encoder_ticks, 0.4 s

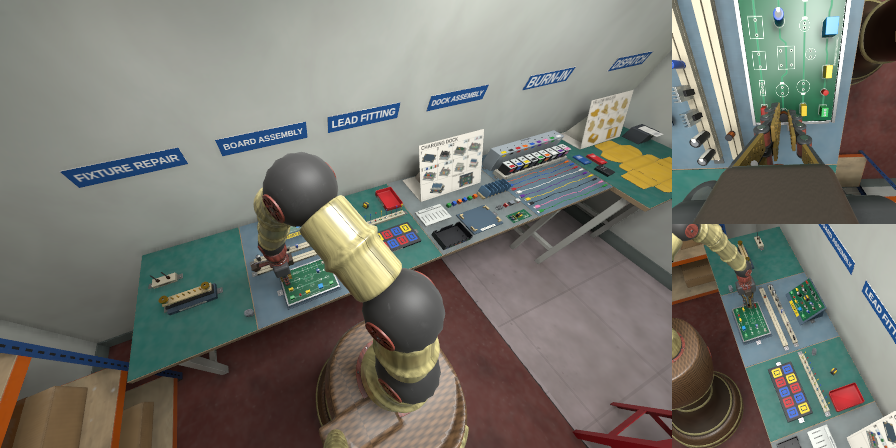R joints -21 18 36 102 -1 24 114, 483 170 859, 0 -1 -100, -100 6 0, 12. Torso joints 257. Base. Camera 45 162 1741, 55 -27 -79, -43 -90 0
1813,2252,2455,3213,2042,2319,3349,12,257,0,0,2048

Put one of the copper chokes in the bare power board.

1813,2254,2456,3212,2042,2317,3349,8,257,0,0,2048
